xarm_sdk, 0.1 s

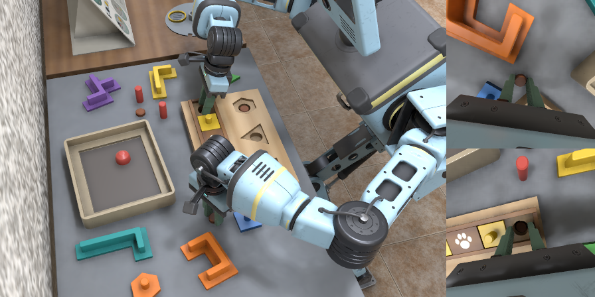R 475 -137 45, 26 -2 -97, -9 -100 0, 30. L 557 190 19, 0 -1 -100, 42 -91 1, 24. Base. Camera 757 838 1022, -21 -63 -75, -95 32 0
right.set_servo_cartesian([475.0, -137.1, 45.1, -179.7, -15.1, -5.0])
right.set_gripper_position(233)
left.set_servo_cartesian([556.8, 189.7, 19.0, 179.2, 0.1, 24.9])
left.set_gripper_position(187)
base.move(0.0, 0.0, 0.0)

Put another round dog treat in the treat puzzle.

right.set_servo_cartesian([475.0, -137.1, 50.1, -179.7, -15.1, -5.0])
left.set_servo_cartesian([556.8, 189.7, 26.9, 179.2, 0.1, 24.9])
left.set_gripper_position(166)
